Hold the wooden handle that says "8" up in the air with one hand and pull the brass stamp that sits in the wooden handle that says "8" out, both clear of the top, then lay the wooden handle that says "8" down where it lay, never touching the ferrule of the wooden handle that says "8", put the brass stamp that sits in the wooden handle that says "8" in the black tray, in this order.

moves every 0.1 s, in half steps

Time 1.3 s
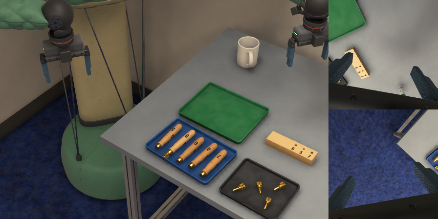C542 R417748563500600500596500529110e292687576 L601757589500600500596500529110e602750706

R497498501500500500487 L496496502500500500488
R509504501500504500500 L474502485e500492477
R528514500499510502475 L440512457500500500475e506474459
R548528498497518501500 L413522439503504502500e506462439
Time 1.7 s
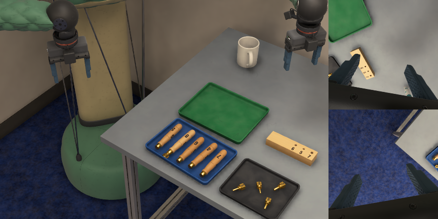C542 R421750563499600500597501524085e295687574 L593759583500600501596500528085e603747703

R566538495497524501487 L406524435508508507488e503460425
R576544494497528501500 L402524437511514513500e497462412
R581544497496528502487 L402522442515518518488e489466405
R580544499495528501500 L399522442517522522500e483464396
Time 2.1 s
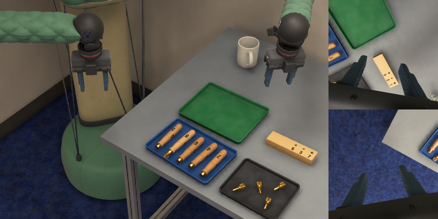C542 R438760561497600498600503504059e311692565 L574765570491599511598507518061e603739688

R583542498495530501488 L396520440518524525487e478458389
R583546498496530500500 L397518439520524526500e470458387
R579544496496528500487 L400518441517522526488e464460388
R579544496496528500500 L400518441516522528500e458458387
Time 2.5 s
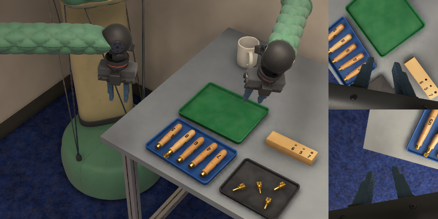C542 R456770560495600496598504483034e330697559 L553770557476593527597524504036e599729668

R581546497496530500500 L400520441516522528500e447472387
R582544495493530500500 L403518440516522528500e435482387
R584544496493530500500 L402518442515522530500e423498387
R583546498494530499500 L407516445512520530500e421500395
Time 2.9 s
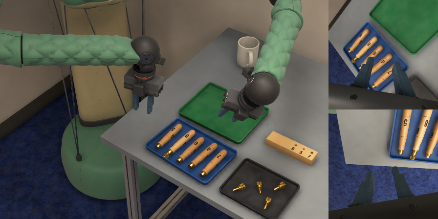C542 R474780559493600493592504461034e350703555 L533775544463582543589544492036e588724646

R579544496494528499500 L411516449512518530500e415506400
R581544497494528499500 L417512453511518532500e412498401
R582544495494528499500 L425510458511516532500e409510411
R579544496494528499500 L436506462510516534500e406516419
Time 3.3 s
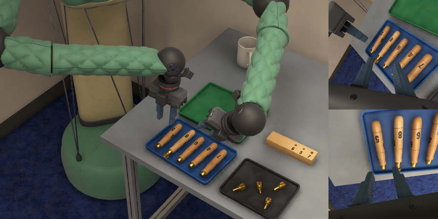C542 R491790557492599491582502443034e369711555 L517778534451568555575565487036e573724630

R575542496494528499500 L443508471510516534500e406514423
R563534496496520500500 L455502478508514533500e413514434
R548524498497512498500 L466498487508512530500e422510444
R528514500 L478498494506508522500e436504455
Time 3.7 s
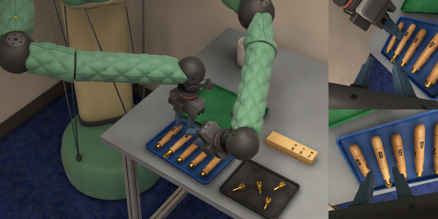C542 R504798557491599490574500432034e384716557 L509779529443551565556581485036e560726619

L489494498503504511500e453502470
L496496502e466504480
R497496501500500500500
hold
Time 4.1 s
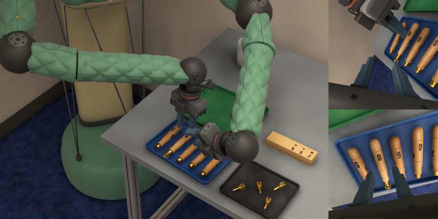C542 R505798557491599490574500432034e386717558 L508779529442549566553583485036e558725618

hold
hold
L496496502
R495494504 L495494504
L495494504
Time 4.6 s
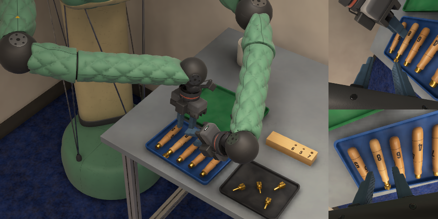C542 R504798557491599490574500433034e386717558 L508779529442549566554583485036e558725618

R496494502
L496496502
hold
R499500502
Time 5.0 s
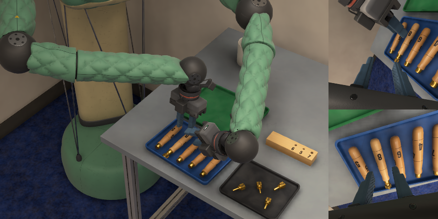C542 R504798557491599490574500433034e385717558 L508779529442549566554583485036e558725618

R498518508
R498542515500498500500
R499554513500496500500
R498552508
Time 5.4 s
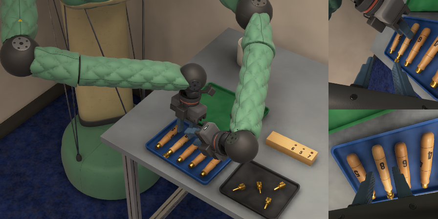C542 R505807559491599490575500434034e387721559 L508779529442549566554583485036e558725618

R498542503
R498530503
R498516503
R496506502
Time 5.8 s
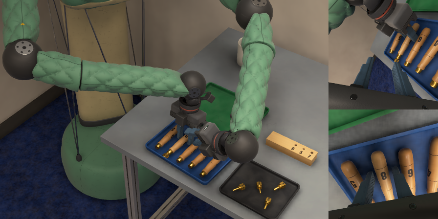C542 R504813559491599490575500434034e387725560 L508779529442549566554583485036e558725618

hold
R497496501500500500466
R499496502
hold
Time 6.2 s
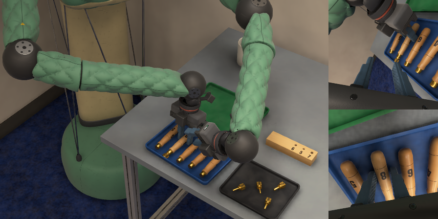C542 R504813559491599490575500434021e387725560 L508779529442549566554583485036e558725618

hold
hold
hold
R496472502 L499496506
R498446503498498499500 L500494512
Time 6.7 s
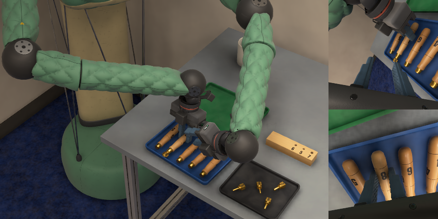C542 R504810559491599490575500434020e387724560 L508779530442549566554583485036e558725618

R501426503498488499500 L501494517500498500500
R505424508500476500500 L501494517
R510422511500466500500 L503494518
R513428517502462501500 L501494517499498502500
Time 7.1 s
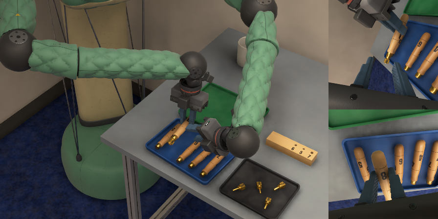C542 R506795560493599488586499449020e386715557 L509778533442549565554583486036e562726621

R517436522502464501500 L503496518
R522438525500466500500 L502496515
R520452526500472500500 L500494512502500501500
R515466521498478499500 L498494511
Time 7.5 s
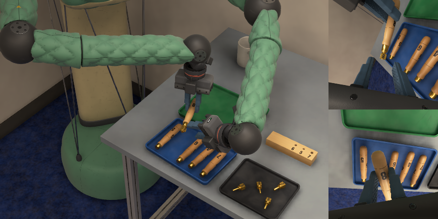C542 R511784565496599487595500470020e389707557 L510778536441548565553584486036e565726624

R507482511 L498496508
R501492505
R499496502500500500500
hold
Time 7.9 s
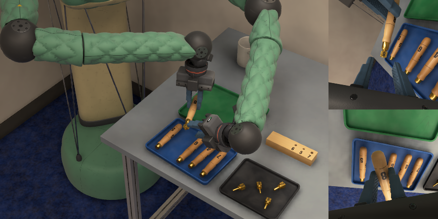C542 R512783566497599486596500473020e390706557 L510778536441548565553584486036e566726624

L495498504
L487506513499500497500
L478514524497500493500
L476514528497500493500
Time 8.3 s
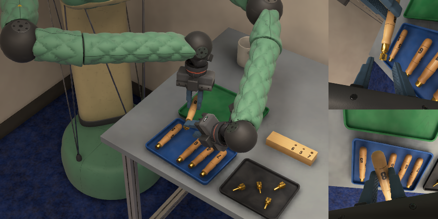C542 R512783566497599486596500473020e390706557 L507780539442550564555582485036e568727626

L479510523e491506495
L483508518
L485508514
L489504510
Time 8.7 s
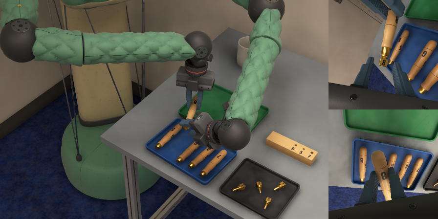C542 R512783566497599486596500473020e390706557 L504782542442551564556582485036e570728628

hold
hold
L496496502501500498464
hold
hold
